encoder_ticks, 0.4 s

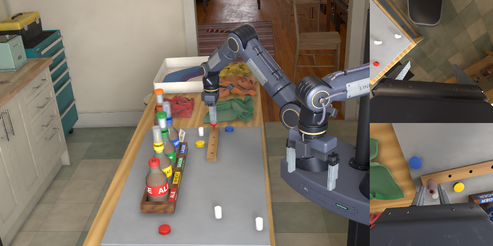R joints 80 26 -20 80 14 55 -49, 38 -696 965, 1 0 -100, 80 60 1, 33. L joints -23 18 3 88 -19 83 29, 429 119 1189, 0 0 -100, 0 100 0, 110. Torso joints 585. Base. Camera 1246 708 1829, -54 -72 -43, -77 63 -9
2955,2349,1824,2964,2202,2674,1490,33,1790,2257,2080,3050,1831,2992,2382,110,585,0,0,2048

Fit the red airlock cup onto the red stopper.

2813,2225,1811,3040,2107,2706,1628,18,1790,2258,2081,3050,1831,2992,2383,110,585,0,0,2048
